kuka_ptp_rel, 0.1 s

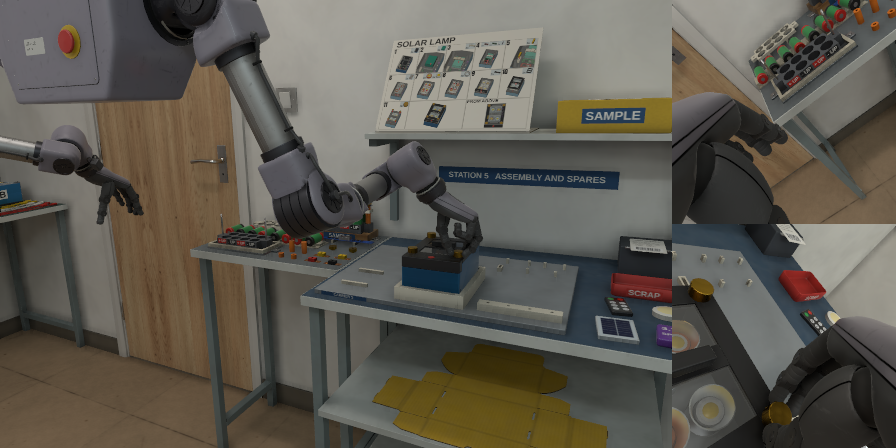R joints 2 21 93 -11 -76 63, 459 -486 129, 1 0 -100, 51 -86 0, 14, tips 15 35 124, 22 65 125, 5 63 125, -12 41 57, -27 38 53. L joints -53 51 136 0 -46 51, 274 361 179, 0 0 -100, -100 0 0, 96, tips 15 12 123, 26 -105 124, 5 -106 125, -16 -106 122, -40 -102 103. Torso joints 569. Base. Camera -596 -771 451, 85 47 -23, 48 -88 -3

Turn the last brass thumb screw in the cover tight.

R: PTP_REL {A1 3.52, A2 -1.78, A3 -4.25, A4 -3.24, A5 -5.32, A6 8.25}
R: GRIP(0.0)
L: PTP_REL {A1 -0.05, A2 0.05, A3 -0.01, A4 -0.05, A5 0.03, A6 0.08}
